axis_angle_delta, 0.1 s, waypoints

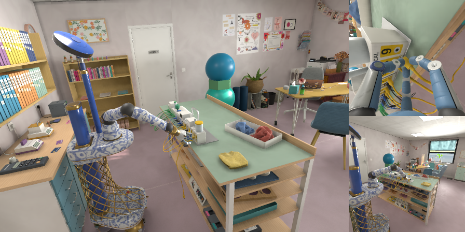R 674 -197 912, 71 21 -67, -70 14 -70, 14, tips 0 -13 145, 15 5 146, -14 6 146. Base. Camera 268 -1501 1660, 21 91 -36, 96 -25 -8

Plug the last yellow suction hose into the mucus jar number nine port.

position: 0.6 -0.1 0.0; gripper: 0.0; thumb: -0.1 0.1 0.0; index: -0.9 -0.2 -0.4; middle: 0.9 -0.4 -0.5
base: 0.0 0.0 0.0
